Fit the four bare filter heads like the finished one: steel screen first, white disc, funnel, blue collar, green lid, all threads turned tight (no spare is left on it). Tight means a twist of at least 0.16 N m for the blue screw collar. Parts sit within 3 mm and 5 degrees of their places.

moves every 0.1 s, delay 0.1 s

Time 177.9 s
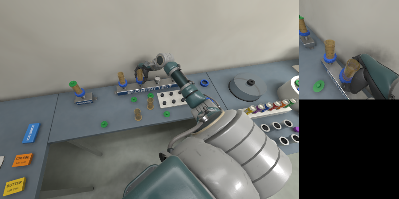C558 R485652383469593478439499579046t514511624i524572625m507573625r490543556l478542551e555617305 E462558

R500491499501508500500
R501493499500509500500
R501495499500508500500
R500496499
hold
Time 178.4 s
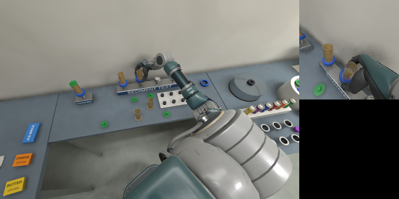C558 R485649384467593482449498586046t515511624i524572625m507573625r490543556l478542551e556618303 E462558

hold
hold
hold
hold
hold
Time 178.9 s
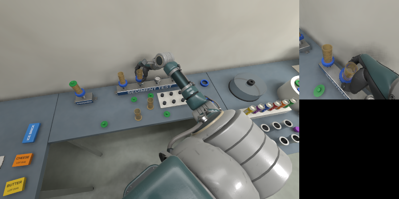C558 R485649384467593482449498586046t515511624i524572625m507573625r490543556l478542551e556618303 E462558

R501502499500500499500
R502504500
R501505500500500498500
R501505499
R500503499
R500502499
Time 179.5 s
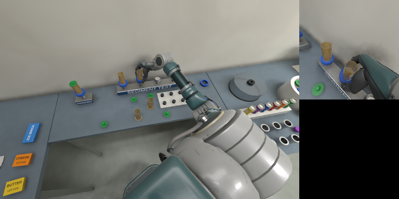C558 R485651384469593482449500586046t515511624i524572625m507573625r490543556l478542551e556618303 E462558

hold
R499501498t502520498i498491498
R499501498
R499502498500501500500
R500502499500503500500
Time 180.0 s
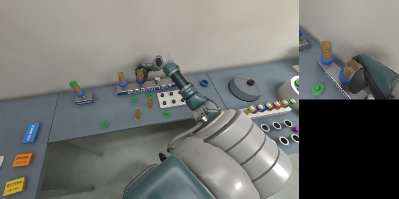C558 R485652384469593482449500586046t516511624i523572625m507573625r490543556l478542551e556618303 E462558

R500501499500506500500
R500500498500512500500
R501500498500517500500
R501500497500519500500
R501500497500518500500
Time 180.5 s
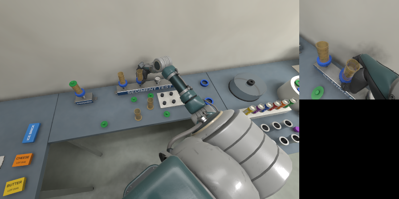C558 R485653384466593488467500594046t516511624i523572625m507572625r490543556l478542551e554622298 E462558

R501500498499515500500
R500499498500512500500
R500499498500507500500
R500499498500504500500
hold
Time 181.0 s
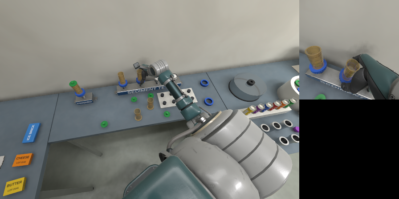C558 R486653384464593495488500599046t516511624i523572625m507573625r490543556l478542551e551625294 E462558

hold
hold
R501499498500511500500
R502500497500524500500
R502500496499539500500
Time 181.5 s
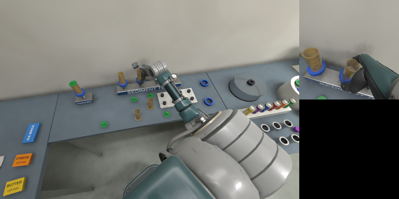C558 R486653384463593502505500600046t516511625i523572625m507572625r490543556l478542551e546628290 E462558

R502500496499549500500t500520498m500491498
R501500495499556499500e433509485
R499500495499558499500e448498506
R498500496499559500500e462487528
R499500498499560500500e454480533
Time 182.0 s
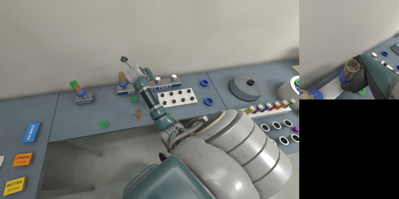C558 R487653384480593531585501552046t515511625i523572625m507573625r490543556l478542551e520630289 E462558

R499500499499554499500
R498499499499543499500i500493499
R499499500499529500500
R500500501499517500500t505521497i499493499m499491497
R500500501500508500500
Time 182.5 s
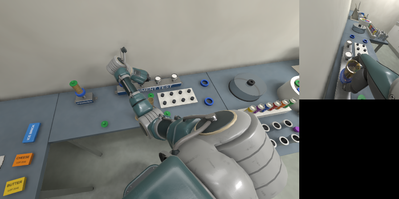C558 R487652384504593536599501487046t512511625i524571625m507573626r490543556l478542551e501621298 E462558

R500500501500503500500
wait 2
Rt504513499i499495499m500493498
R501500501500499500500t501503500i500499500m500498500
R500500500502499500500t500499500i500501500m500501500
R499500500504497500500t500499500i500501500m500501500
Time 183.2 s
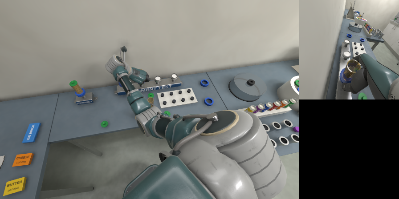C558 R487652384506593536599500484048t513510624i523572625m506574626r490543556l478542551e500620299 E462558

R499500500504488500500t500499500i500502500m500502500
R501500499503476500500t500498500i500502500m500502500
R502500499502460500500t501495500i500509500m500509500r500499502l500499501e548523481
R503499500502448500500t502498500i500509500m500510500r500497503l501497503e574521487
R503500500502443500500t502501500m500507500r500498506l501498505
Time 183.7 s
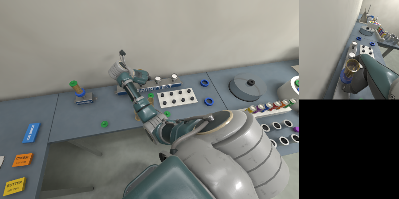C558 R487653384489591539596500527059t513507624i523579626m506581626r490542557l478541551e519629291 E462558

R502500500502441501500t501503500m500501500r500499504
R500499501502441501500l500500502e578491502
R500498502502442500500r500500502l500500502
R500498503501446500500
R499498503500450501500r500500502
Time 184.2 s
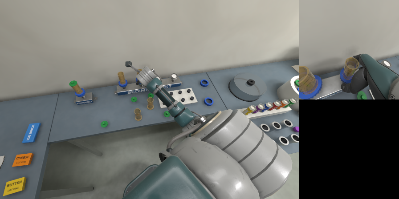C558 R485653383460591511526499597060t514509624i523584625m506585626r490541562l478539557e556623294 E462558

R499499503500456501500r500500502l500500502
R500498503501462501500
R500497502501471501500r500500502
R500497502500482501500l501500501
R500498501500491501500
